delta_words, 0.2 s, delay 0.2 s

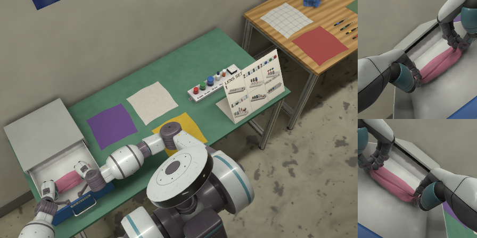R -593 1674 712, -14 97 20, -64 -24 73, 0, tips 23 51 152, 29 70 155, 6 69 154. L -743 1674 609, -15 97 19, 39 24 -89, 0, tips 21 -47 152, 30 -66 154, 6 -63 152. Base. Camera 1742, -4 85 53, 100 5 0

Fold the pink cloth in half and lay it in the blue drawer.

R right 10 down 4 near 13 tipnear 1 tipright 1t501519492i500484494m500494497 L right 9 down 4 near 14 tipnear 1 tipright 1t502478491i499516493m500503499 B500500500
